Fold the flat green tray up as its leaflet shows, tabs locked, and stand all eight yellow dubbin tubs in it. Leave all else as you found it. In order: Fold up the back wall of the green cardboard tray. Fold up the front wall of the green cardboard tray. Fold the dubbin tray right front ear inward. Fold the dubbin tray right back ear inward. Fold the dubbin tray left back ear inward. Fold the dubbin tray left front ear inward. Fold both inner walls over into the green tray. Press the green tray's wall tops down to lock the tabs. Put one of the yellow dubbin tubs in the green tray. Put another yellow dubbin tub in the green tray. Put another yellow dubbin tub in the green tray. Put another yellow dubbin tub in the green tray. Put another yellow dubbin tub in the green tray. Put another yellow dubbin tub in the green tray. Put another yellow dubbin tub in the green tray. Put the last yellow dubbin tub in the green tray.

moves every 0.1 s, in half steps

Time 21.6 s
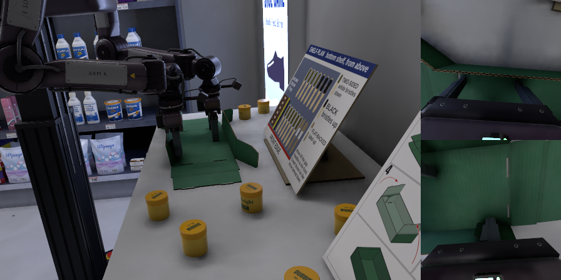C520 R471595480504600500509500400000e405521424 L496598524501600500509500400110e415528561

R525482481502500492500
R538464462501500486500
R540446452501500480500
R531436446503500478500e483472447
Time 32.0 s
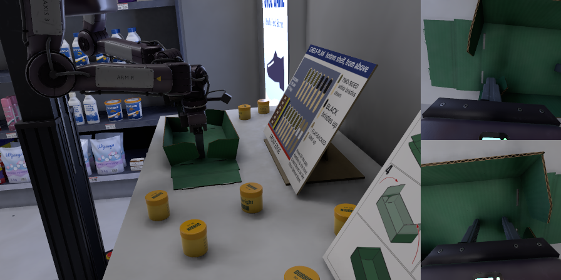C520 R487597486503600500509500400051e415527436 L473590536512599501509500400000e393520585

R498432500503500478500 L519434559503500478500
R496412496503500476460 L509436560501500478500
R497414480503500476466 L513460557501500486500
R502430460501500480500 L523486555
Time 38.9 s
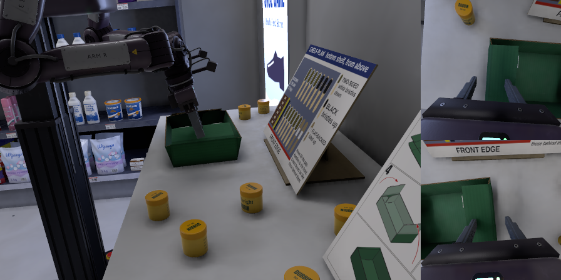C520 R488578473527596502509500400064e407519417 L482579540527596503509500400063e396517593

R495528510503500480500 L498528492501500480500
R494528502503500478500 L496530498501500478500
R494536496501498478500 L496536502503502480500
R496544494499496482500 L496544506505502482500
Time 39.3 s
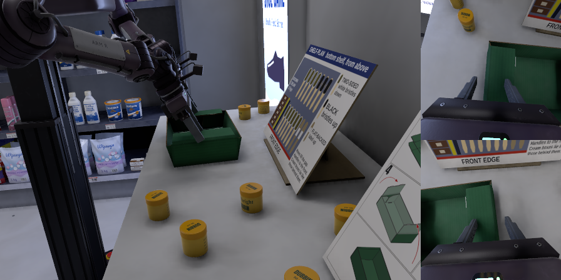C520 R488580473545589506507503400063e426503394 L482580540545589502511497401062e416506613

R495550490497496484500 L497552510507502484500
R495558486493496484500 L497560514509504485500e548510489
R508504500500500502500 L508504500500500502500e498500500
R510504501497500510500 L510502499503500510500e488502499
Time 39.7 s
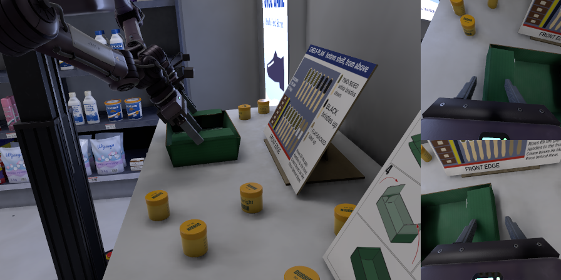C520 R489580472552585511507508401064e430499390 L482580540553585498511491401064e423503616

hold
hold
hold
R496504498 L498504502
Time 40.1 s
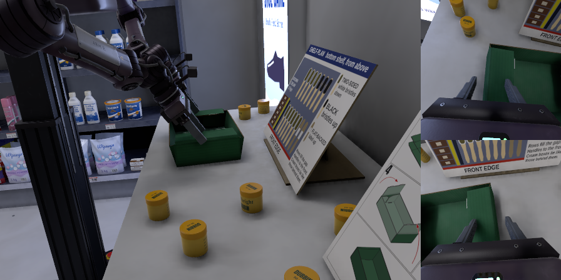C520 R490580472553585509507507400065e431499391 L483580540553585500511493401064e423503616

R496504496 L498504506
R498502494 L498502506
R498500496 L498502506
R498502498
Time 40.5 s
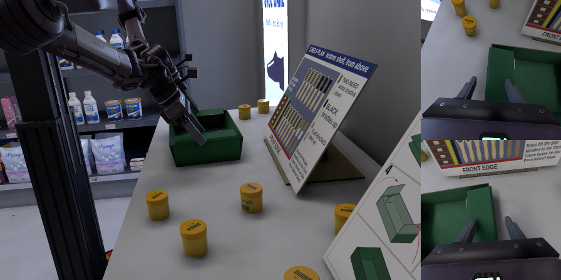C520 R490581471552585509507506400065e431498390 L483581541553585500511493401064e422502617

hold
hold
hold
R498508502492494498500 L498508502510500499500
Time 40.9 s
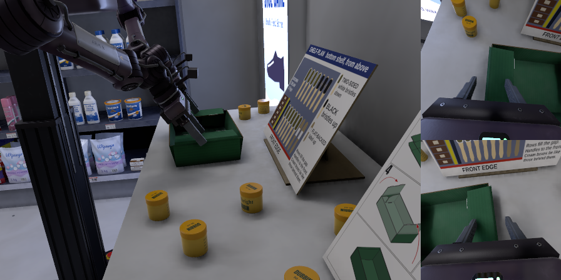C520 R490581471552585508508505400065e431498390 L483581542553585501511494401064e422502617

R500516502486490495500 L496516504518500497500
R500522500488494493500 L496524506514502493500
R502524498496498492500 L498526506508502492500
R502524498498498492500 L498526508504500492500
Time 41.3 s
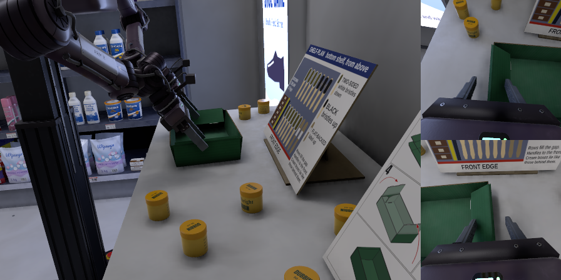C520 R490585470556582506511499401065e432501393 L483585543557582507511501401064e426506613

R502526498500498492500 L500524504504500492500
R502528500499500490500 L500528504504500492500
R502532498497500490460 L500534502506500492460
R502534498496500494460 L500538502508500496460
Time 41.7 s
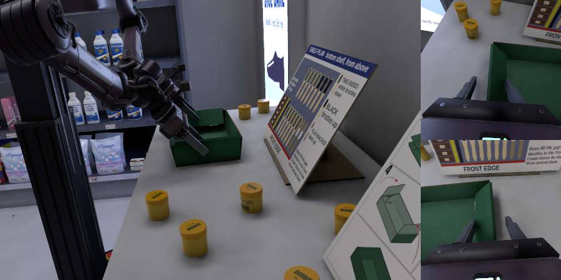C520 R490588471564576509511502401065e432504395 L483588542565576506511498401065e426508610

R502534498494500500460 L500540504508500502460
R502530496 L498532508
L499528518510500507460
R501520486488502503460 L497526528512498507470
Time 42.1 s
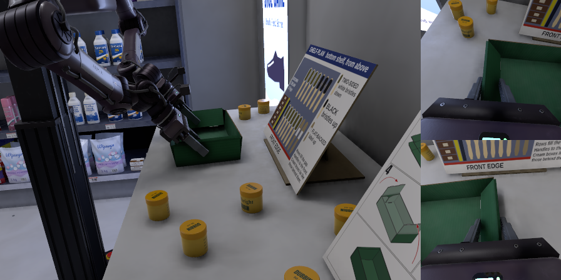C520 R490591474564576511513504401040e431506397 L483590539566575504510496401035e426510608

R503516476486502503465
R503516476488502503500
hold
hold
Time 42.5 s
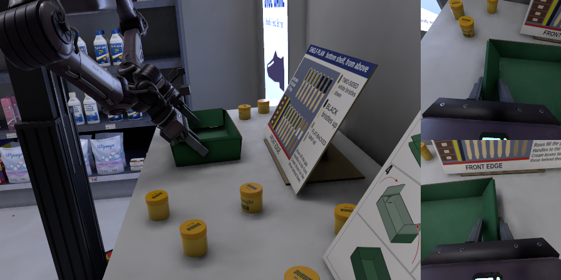C520 R490591473564576510512503401032e431506397 L483590540566575505510497401032e426510608

L497520524
hold
hold
hold
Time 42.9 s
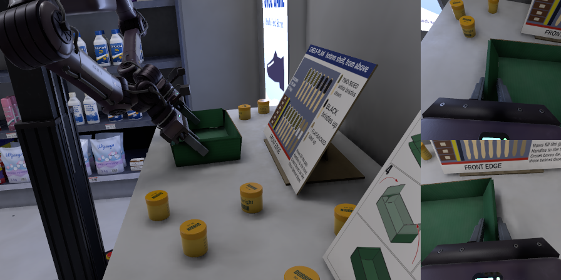C520 R490591472564576509512502401027e431506397 L483590540565575505510498401026e426510608

hold
hold
hold
hold
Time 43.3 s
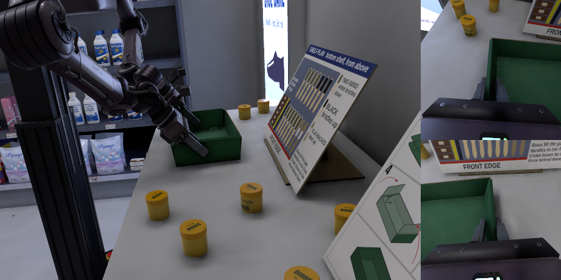C520 R491591472564576509512501401021e431505397 L483591541565576506510499401021e426510608

hold
hold
hold
R500508498
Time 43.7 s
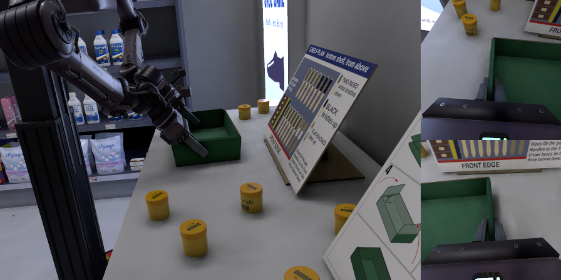C520 R491592470564577507511500401010e431505396 L483592542564576507511500401009e426510608

hold
hold
hold
hold
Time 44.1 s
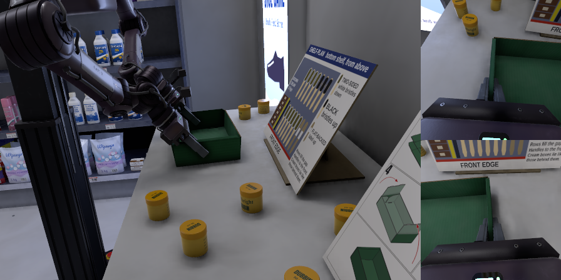C520 R491592470564577507511499401009e431506397 L483592542564576508511501401009e426510608

hold
hold
R498512504 L500512502
R498518504 L500518502
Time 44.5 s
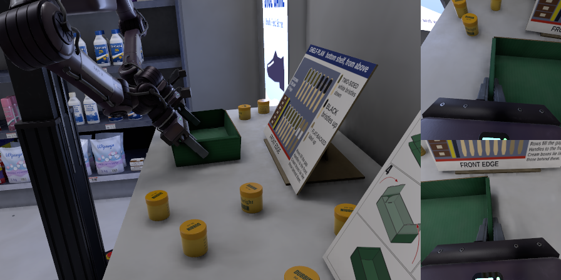C520 R491593470564577507511499401010e431506397 L483593542564576508511501401009e426510608

R498522504 L498522502e506504494
R500522502 L498522502
R500522502 L500522500
R500524502 L500526500
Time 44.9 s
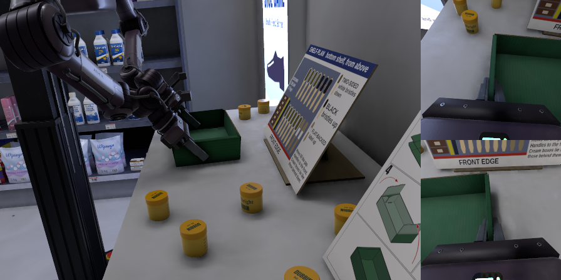C520 R490595470564577507511499401009e431507398 L483595543564576508511501401009e426510607

R500528502 L500528502
R500530502 L500532502
R502530502 L500532502
R502530502 L502530502
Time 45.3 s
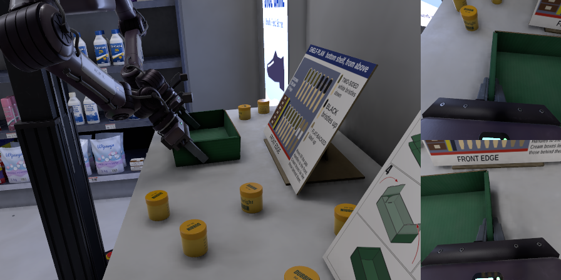C520 R490596470562578506511499401010e431507398 L483596542562578508511501401010e426510607

hold
R502526502 L502526502
R504516502 L502518502
R504506502500498494531 L504506502502502494531
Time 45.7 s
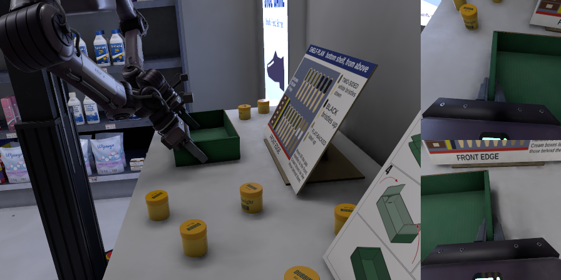C520 R490596470561579506511499401010e431507398 L482596543561579508511501401010e426510607

R504498504 L504498502
R504490504 L504490502
R504488504 L504488500
R502490502 L502492498
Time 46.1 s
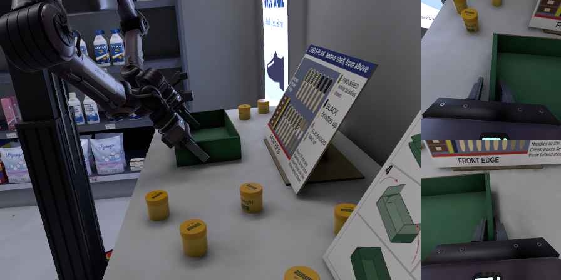C520 R491594470563578506511499401025e431507397 L483594543563577508511501401040e426510608

R498494502 L500494496
hold
hold
R500500502
hold
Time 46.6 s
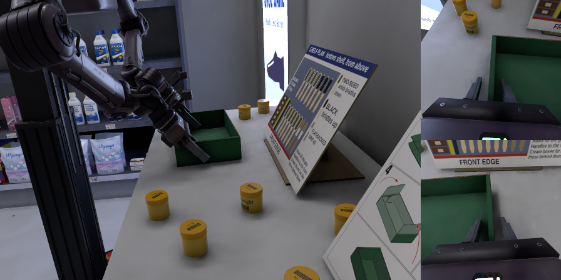C520 R491594471563577506512499401041e431506398 L483594543564577508511501401041e426510607

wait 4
R496500500 L496500500
hold
hold
hold
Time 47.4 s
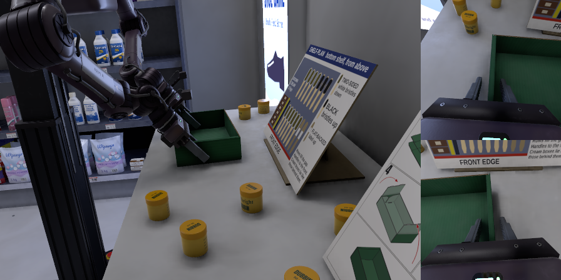C520 R491594471563577506512499401041e431507398 L483594543564577508510501401041e426510607

R498474502 L498482500
R498446500500500500533e509482481 L498462500
R501424490 L500446500
R507418476500502500500 L504438502502500500534e513488513
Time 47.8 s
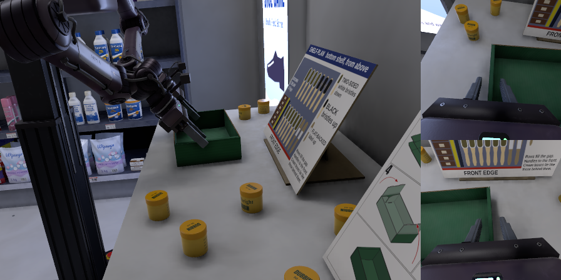C520 R491581469563577506511499401041e432502393 L483585543563577508510501401041e426509609

R513446443500506502500 L518442501500500502500e519484513
R521480411500508502500 L536454504500500504500e517480517
R526496394500508504500 L554474505500500506500
R526500394500508504500 L568492504498500506500
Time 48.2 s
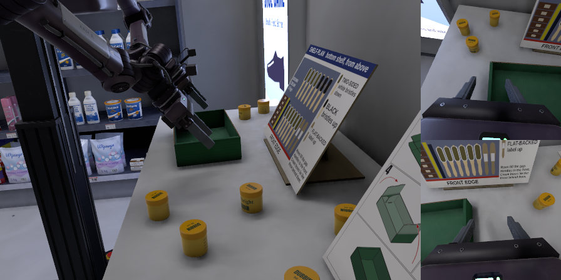C520 R495576453562578503506499400074e431487382 L491577543561579508510502401066e429505613

R526502394500510504500 L572500506498500508500
R526502394500510504500 L569502510498500508500
R524500395500508504500 L569502510498500508500
R524500393500508504500 L571504508498500508500
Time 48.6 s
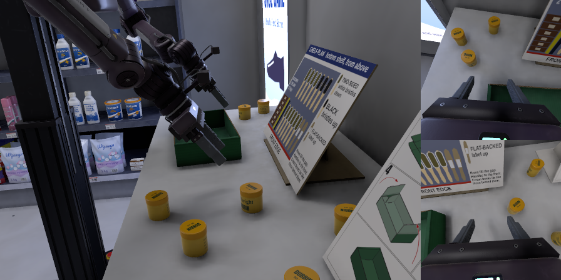C520 R502577426559580499499499400074e430472376 L509577545556583508511502401075e426507611

R526502392500510504500 L571504510498502508500
R526502394500510504500 L571502508498502508500e508534454
R527500396500508504500 L571502508498500508500
R527500396500508504500 L571502510498500508500
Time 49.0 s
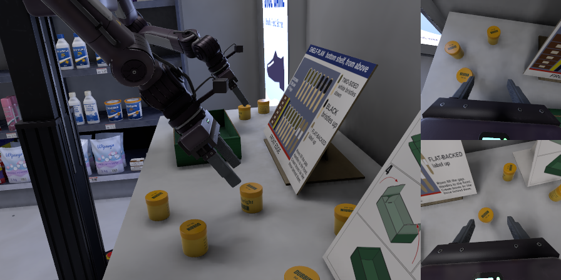C520 R509577402557582495492500400074e429463374 L526578547551586507510502401075e428515601

R525500397500508504500 L569502508498500508500
R525500397500510504500 L571500508498500506500
R524500395500510504500 L573500508498502506500
R525500397500508504500 L573500508498502508500
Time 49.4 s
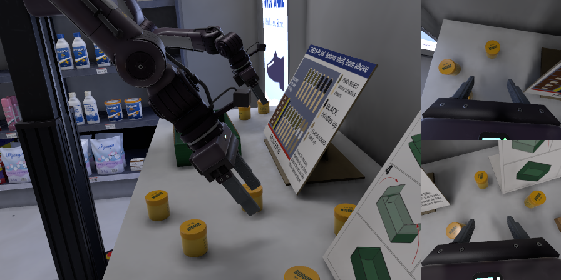C520 R515578379553584492485500401074e429461374 L542579549545589505509501400075e437519590

R525500397500508504500 L571500510498500508500
R525500397500510504500 L571502510498500508500
R527498396500510504500 L571502508498500506500
R523498401500508504500 L569500508498500506500
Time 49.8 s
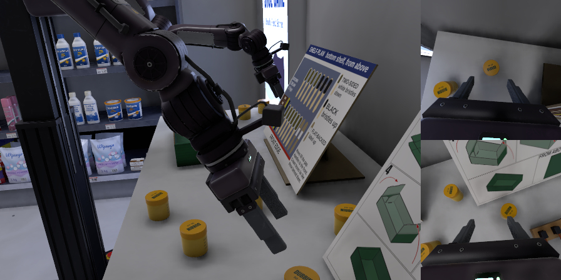C520 R521579358550586489479500402074e432466375 L556580550540591504510501400075e452516580

R520498415498508502500 L557498509498500506500
R513498437498506502500e529528510 L542498508500500504500
R506496468 L522498505500500502500
hold
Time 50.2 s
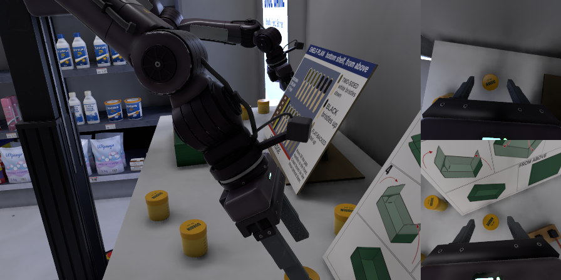C520 R525579343548587487475500403074e436471377 L567580551537593504509501400075e462511575

hold
hold
hold
hold
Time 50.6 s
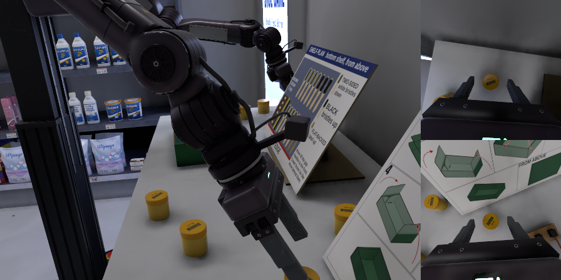C520 R524579344548587487475499403074e436471377 L566580552537593504509500400075e462511575

hold
L498498502
R498496502
hold
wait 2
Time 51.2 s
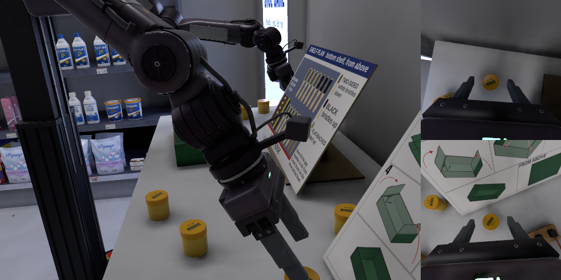C520 R524579344548587487475499403074e436471377 L566580552537593504509500400075e462511575

R500530502 L496532502
R502562504500500500460 L496564500500500500460
R502566508500500500460 L498564500500500500460
R500548504500500500460 L500546502500500498460
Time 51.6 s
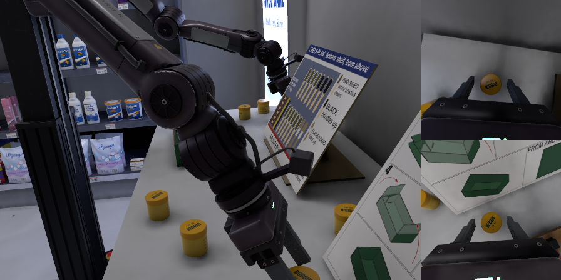C520 R525591344548587487475500403064e440480381 L567591552537593504509501400075e464510572

R498524504500500500460 L496524502
R496504504498500500460 L494506502
R494496504498500500460 L494498504500500500460
R496496502500500500490 L496498502500500500460
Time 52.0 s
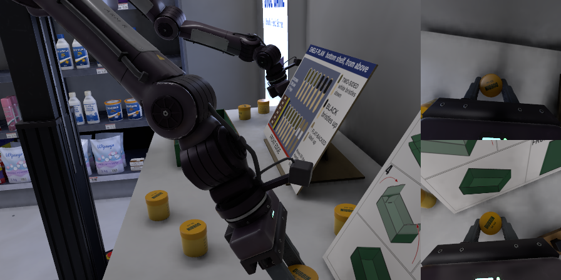C520 R525593344548587487475499403044e441482382 L566593552537593504509500400044e465509571

R498496500500500500490 L498498502500500500490
R498498502500500500490 L498498500500500500490
R498496502 L496498500500500500490
hold
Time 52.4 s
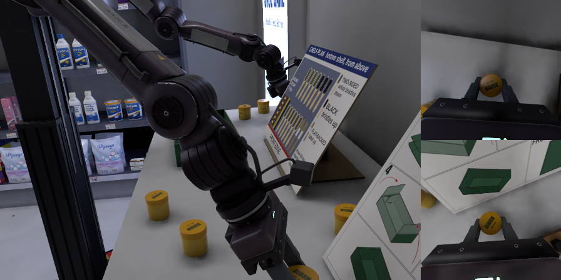C520 R525593344548587487475500403044e441482383 L566593551537593504509501400044e465509571

hold
hold
hold
L498498502
hold
R496496502
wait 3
R496468502 L498482502
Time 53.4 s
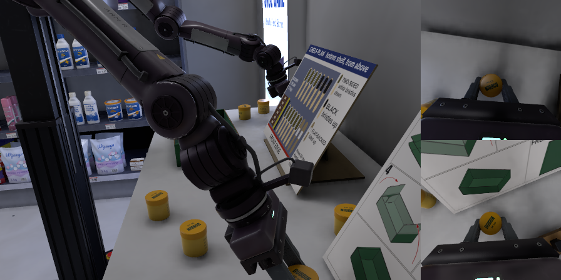C520 R525592344548587487475500403044e441482382 L566593551537593504509501400044e465509571

R496438504 L498462502e501498512
R494412506 L496444502e499498516
R495404520 L494436502
R491424555500496498500 L492432500
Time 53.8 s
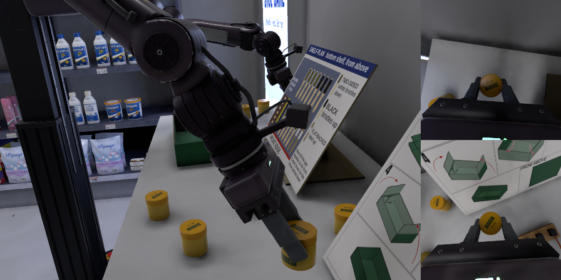C520 R525573347548586487475499403044e435468376 L566581551538593504509501400044e462510575

R487456591500494500500 L484438497
R484480609500492500500 L467452490
R484492615500492500500 L449466485
R482500617502492500500 L437482481
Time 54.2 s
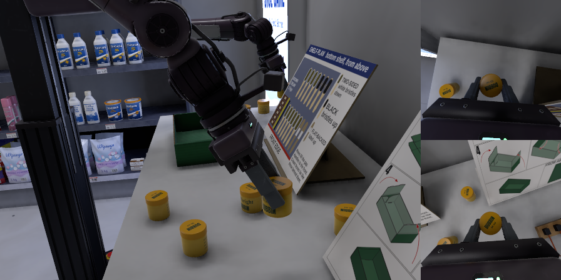C520 R521570371549587490481499402044e430459374 L558571549538593504509501400044e456514577

R482500617502492500500 L431494480
R482498617500490500500 L429498478
R484498617500490500500 L429500480
R484498617500492500500 L431500480
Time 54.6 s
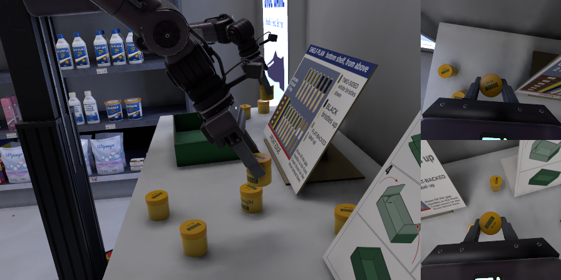C520 R518570393549587493487499401044e430460374 L544571544538593504509501400044e443520579

R482498619500492500500 L431500478
R482498617500492500500 L431500480
R482500617500492500500 L431500480
R482500617500492500500e523548513 L431498478
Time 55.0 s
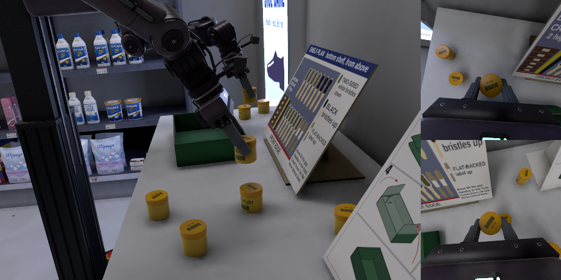C520 R514570423550587496493499400044e433468376 L527571538538593504509501400044e432523582

R482500617500492500500 L431498480
R484498617500492498500 L431500480
R482498617500490500500 L431500480
R482498617500490500500 L429500480500498500500
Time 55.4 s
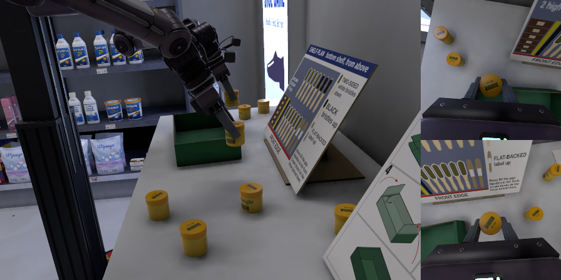C520 R511570448550587500500499400044e438481381 L512571533538593504509501400044e424522587

R484498615500492500500 L431504480
R484498617502492500500e535568552 L443516483
R482500617500492500500e537564558 L457532486e514484531
R482502617500492500500e536562566 L476544493e523484525
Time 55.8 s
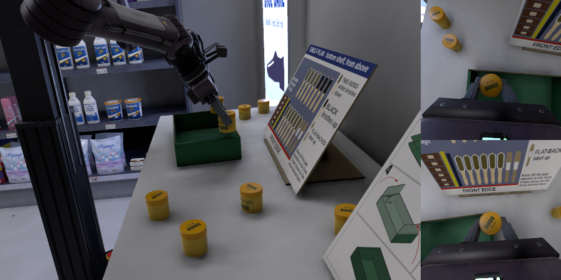C520 R507571474550587503506499400044e445496392 L501576529537593505510501401044e423519595

R484506611500492500500e536554568 L490552499e527486517
R488534579 L496554500e524492509
R492564544500496498500 L498552502e522494505
R495578516 L498538500e516496501
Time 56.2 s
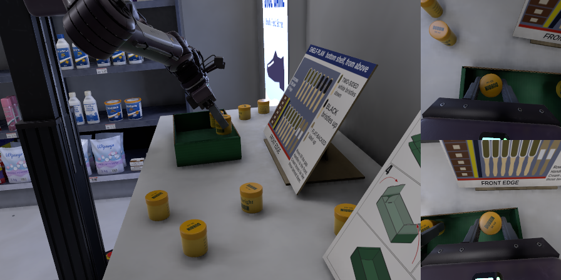C520 R505581489550587504510499401044e454504404 L501588530537593505510501401044e429516599

R498576500502500500518 L498526498500500500518e510498499
R498558496 L498520498e508500498
R496536498 L498518500e506500498
R496516498 Le502502498
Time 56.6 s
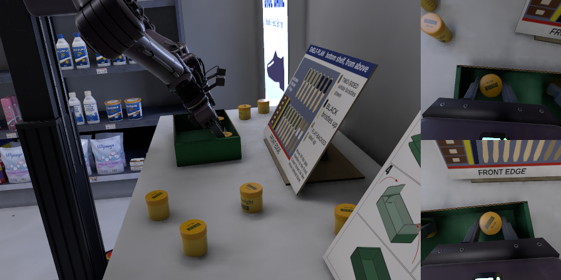C520 R505592489550587504510499400046e458504408 L501593530537593505510501401046e431515598

L496502500
hold
hold
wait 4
R498500500
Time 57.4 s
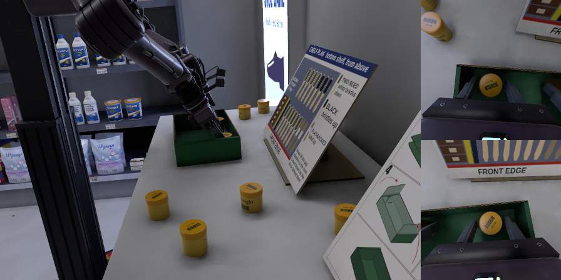C520 R505592489550587505510500400062e458504408 L501593530537593505510501401062e431516598

R498502498
hold
hold
hold
R500470500 L498482500
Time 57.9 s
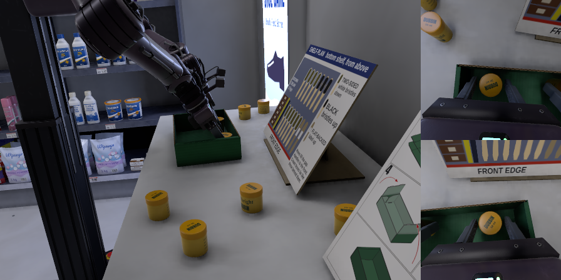C520 R505592489550587505510500400062e458504408 L501593530537593505510501401062e431516598

R500442498500500500512 L500462500
R505426480500506498500 L498446500
R514424457502514496500 L500438502500500500512
R528450424502524494500 L515444515498500502500
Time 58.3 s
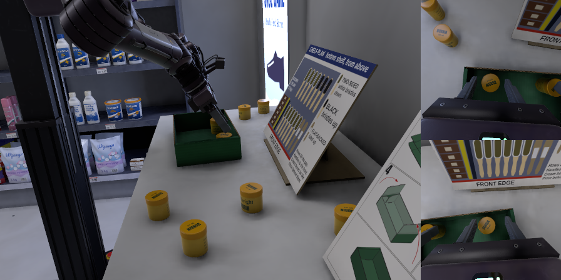C520 R507578484551586503505500400070e453502401 L501582530537593504510501401062e427517598

R537482398501532490500e480464455 L530458530500500504500
R542494388503536490500e484458455 L538480546500500504500
R544494386503536490500 L545496554500500504500
R540496388503536490500 L547502556500500506500
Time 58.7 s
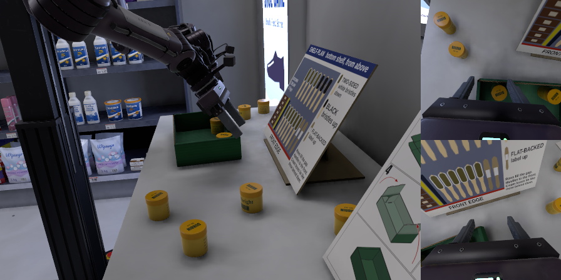C520 R515575463556583492482503402074e448494392 L508577538535594504510500400074e420521591

R538494388503536490500 L547504556500500506500e516514465
R538494388503536490500 L545502554500500504500e527508475
R538494386503536490500 L547500554500500504500e531506476
R538494388503534490500 L549502555498500504500e537502476
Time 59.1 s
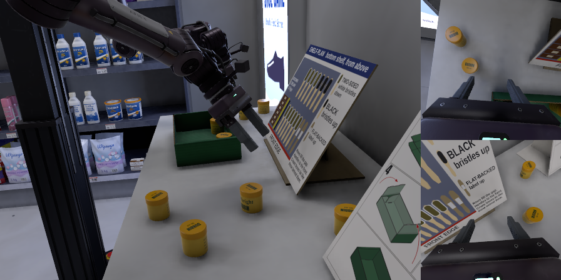C520 R524574438558579479456508410074e443488386 L518577550531595504510501400074e424523584

R538496388501534490500 L547502556498498506500e543498484
R542498390502534494500 L547502556500498506500e548496489
R544500393502534500500 L547502556500500504500
R549506397502530508500e521518517 L547502556500500504500
